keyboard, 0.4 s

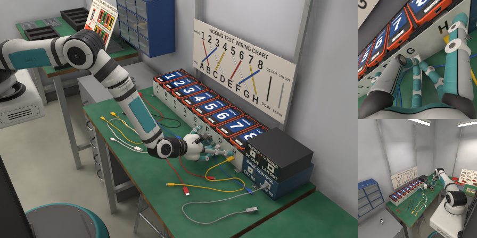R 124 812 990, 78 38 49, -33 92 -19, 5, tips 0 -8 144, 100 -32 140, 8 9 145, -8 8 145, -98 -32 140. Base. Camera 861, -1 57 82, 100 1 0

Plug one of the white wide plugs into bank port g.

> d2 w1 i2 l3 x5 thumb 0 2 -1 index -1 0 2 middle 0 -1 0 ring 1 -1 -1 little 4 1 2
